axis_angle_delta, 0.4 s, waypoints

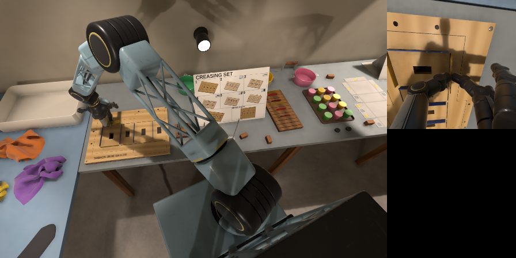R 777 336 60, 9 -9 -99, 95 -29 11, 0, tips 0 -12 175, 30 97 176, 0 8 177, -30 96 176. Base. Head -25 56. Camera 4 173 923, 50 -23 -83, -42 -91 0

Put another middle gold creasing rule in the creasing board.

position: -0.1 0.1 -1.0; rotation: -0.45 -0.89 0.00 0.5; thumb: 0.0 1.0 -0.4; index: 0.0 0.0 0.0; middle: 0.0 -1.6 -0.8; ring: 0.0 0.0 0.0
base: 0.0 0.0 0.0
